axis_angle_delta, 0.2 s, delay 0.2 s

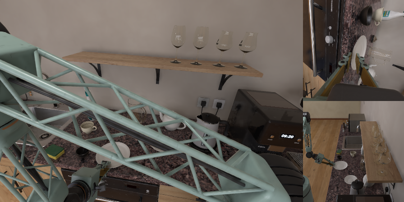R 559 -288 29, 0 -87 -50, 0 -50 87, 20. Base. Camera 272 209 714, 11 -88 -46, -99 -15 5

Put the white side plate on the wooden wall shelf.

position: 0.0 0.0 0.0; rotation: -0.91 0.20 -0.37 0.1; gripper: 0.0
base: 0.0 0.0 0.0
